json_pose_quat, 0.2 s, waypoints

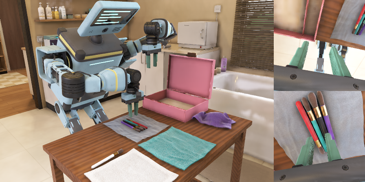R 445 -15 791, 0 -1 -100, -17 -98 0, 24. L 387 200 1011, -1 0 -100, -2 -100 0, 44. Base. Camera 1265 -785 1287, -68 66 -31, 70 71 -3
{"right": {"position": [0.445, -0.015, 0.791], "rotation": [0.002, 0.996, -0.087, 0.001], "gripper": 0.024}, "left": {"position": [0.387, 0.200, 1.011], "rotation": [0.000, -1.000, 0.008, 0.005], "gripper": 0.044}, "base": [0.000, 0.000, 0.000]}

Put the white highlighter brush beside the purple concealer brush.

{"right": {"position": [0.462, -0.051, 0.802], "rotation": [0.003, 0.978, -0.208, 0.001]}, "left": {"position": [0.387, 0.199, 1.011], "rotation": [-0.001, -1.000, 0.009, -0.001]}}
